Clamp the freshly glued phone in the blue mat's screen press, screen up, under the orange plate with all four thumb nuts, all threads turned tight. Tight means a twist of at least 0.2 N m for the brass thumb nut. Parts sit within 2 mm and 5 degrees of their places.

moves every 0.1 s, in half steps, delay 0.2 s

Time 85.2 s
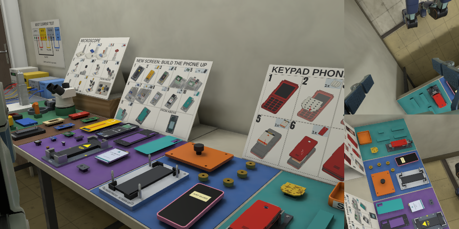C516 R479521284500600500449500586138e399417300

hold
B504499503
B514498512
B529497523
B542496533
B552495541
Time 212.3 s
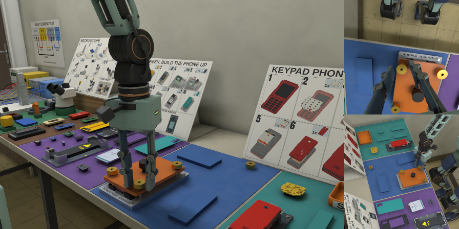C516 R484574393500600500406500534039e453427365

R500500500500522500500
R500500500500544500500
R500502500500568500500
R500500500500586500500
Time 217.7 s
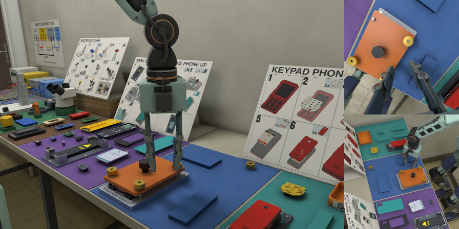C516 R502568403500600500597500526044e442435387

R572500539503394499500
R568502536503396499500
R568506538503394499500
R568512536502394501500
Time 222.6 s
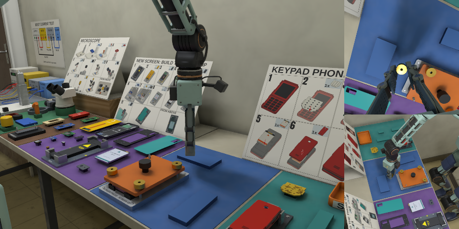C516 R509571432501600500520500402025e476446373

R429490501499398502500e488482484
R422490501499404502500
R424492501499420502500
R441502502499450502500
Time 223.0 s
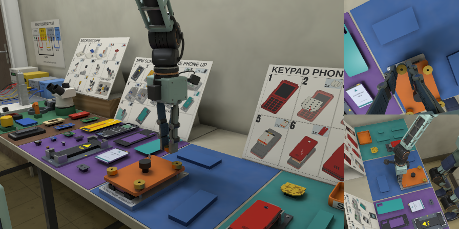C516 R495569433501600500575499434025e474442370

R464512501499482502500
R483512501
hold
R500500500502500501500
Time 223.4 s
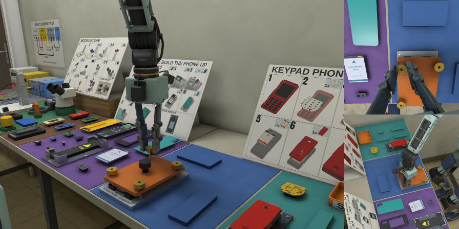C516 R486571433500600499588500453025e472441370

hold
hold
hold
R500502500
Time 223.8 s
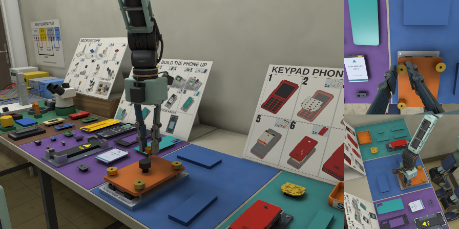C516 R486571433500600500588500453025e473441370

R500504500
R498508499
R500508500
R500508500
R500508500
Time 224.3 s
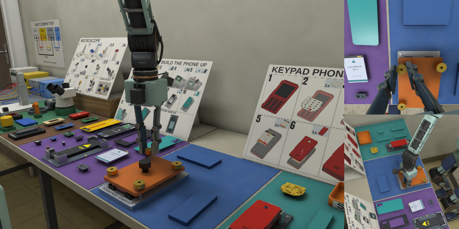C516 R486572433500600500588500453025e473442370

R500506500
R500504500
hold
hold
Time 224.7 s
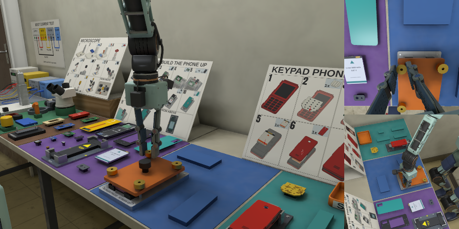C516 R486574433500600500588500453025e473442371

R500500500498522499500
R500500500498546499500
R500500500500574500500
R500500500501596498500
R500500500499606497500
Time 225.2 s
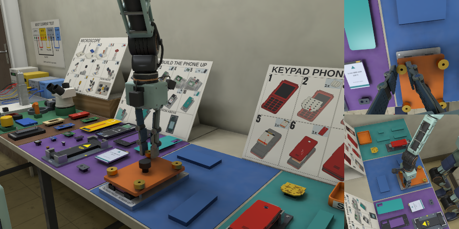C516 R486574433500600500569500428025e471441373

R500500500498608499500
R500500500498608499500
R500500500499608497500
R500500500499608497500
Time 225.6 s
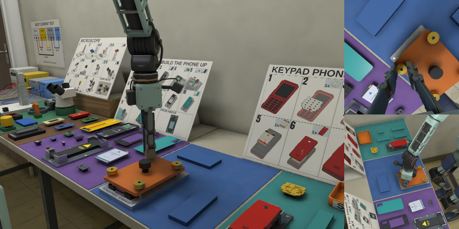C516 R486574433500600500507500400025e464439377

R500500500498610499500
R500500500498608499500
R500500500498608499500e465498525
R500500500498606499500
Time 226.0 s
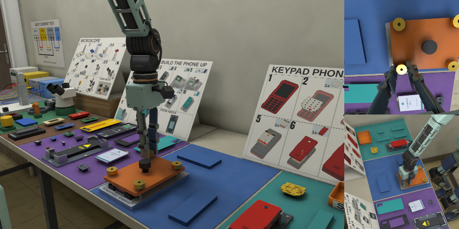C516 R486574433500600500432500427025e457438381

R501500498498606499500
R501500498500608500500
R501500498500608500500
R500500500498608499500
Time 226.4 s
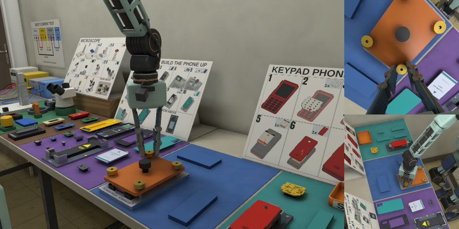C516 R486574433500600500400500507025e451438386

R500500500498606499500
R500500500499608497500e463506524
R500500500501608498500
R500500500499608497500
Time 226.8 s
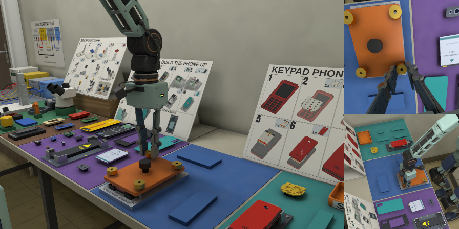C516 R486574433500600499429500570025e444439390

R500500500499606497500
R500500500499606497500
R500500500501606498500e463514524
R500500500501608498500
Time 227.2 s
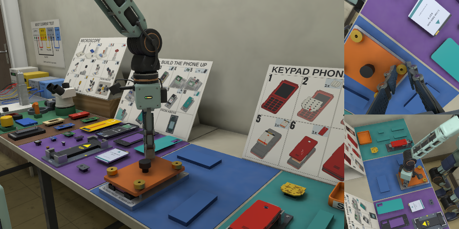C516 R486574433500600500502500600025e437441395

R500500500499606497500
R500500500499608497500
R500500500500610500500
R500500500500606500500
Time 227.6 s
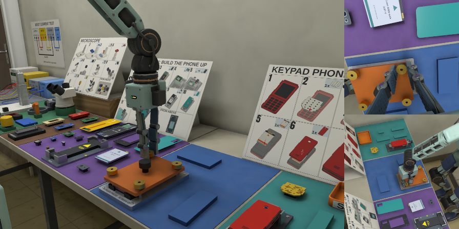C516 R486574433501600500574500568025e430444400

R500500500501606498500
R500500500498608499500
R500500500498608499500e467530525
R500500500499606497500
